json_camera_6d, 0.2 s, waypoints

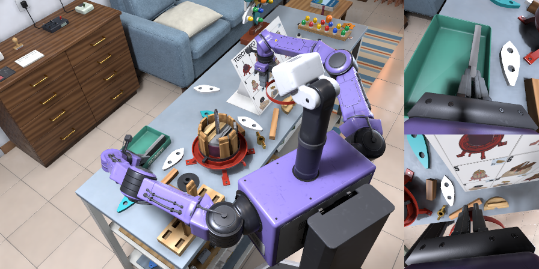R 272 -228 1581, 10 68 73, 58 -64 51, 11. L -247 102 1560, 47 1 88, 82 36 -44, 10. Base. Camera 1206, -10 -68 -73
{"right": {"position": [0.272, -0.228, 1.581], "rotation": [-0.812, -0.370, 0.451, 0.575, -0.636, 0.515], "gripper": 0.011}, "left": {"position": [-0.247, 0.102, 1.560], "rotation": [0.327, -0.932, -0.159, 0.822, 0.363, -0.439], "gripper": 0.010}, "base": [0.000, 0.000, 0.000]}

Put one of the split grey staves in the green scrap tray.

{"right": {"position": [0.272, -0.228, 1.580], "rotation": [-0.812, -0.365, 0.456, 0.575, -0.636, 0.514], "gripper": 0.000}, "left": {"position": [-0.246, 0.103, 1.560], "rotation": [0.332, -0.930, -0.156, 0.816, 0.366, -0.447], "gripper": 0.022}, "base": [0.000, 0.000, -0.001]}
